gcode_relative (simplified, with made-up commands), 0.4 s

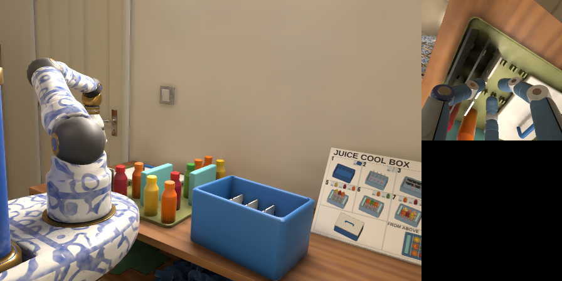R 451 448 159, 0 0 -100, 100 1 0, 22, tips 0 -19 147, 16 9 146, -17 10 147. Base. Camera -398 -620 493, 84 51 -20, 53 -85 6

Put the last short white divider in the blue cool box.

G91 G1 X0.0 Y4.0 Z-47.2 A0.0 B0.0 C0.0 S14.8
M100 (thumb) 0.0 3.9 -2.0
M100 (index) -5.3 -1.9 -1.9
M100 (middle) 4.9 -2.9 -2.0
